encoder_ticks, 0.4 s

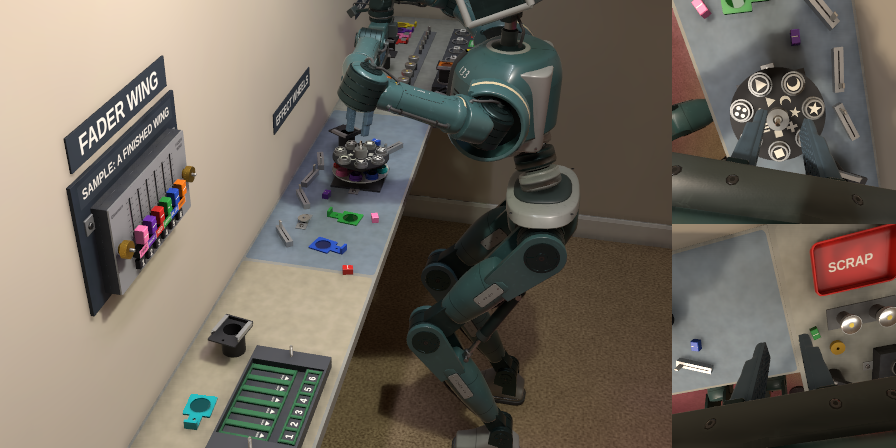R joints 105 62 -82 115 -74 106 -124, 383 -268 1018, -1 0 -100, 0 -100 0, 32. L joints 117 31 -97 118 -73 99 -33, 360 123 997, 8 23 -97, 89 -46 -3, 36. Torso joints 315. Base. Camera -32 1954 1885, 20 -83 -53, -97 -24 0
3246,2753,1117,3354,1211,3259,633,32,3375,2402,947,3392,1222,3169,1671,36,315,0,0,2048

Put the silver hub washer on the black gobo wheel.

3246,2753,1117,3354,1211,3260,633,32,3339,2597,967,3402,1169,3183,1313,36,315,0,0,2048
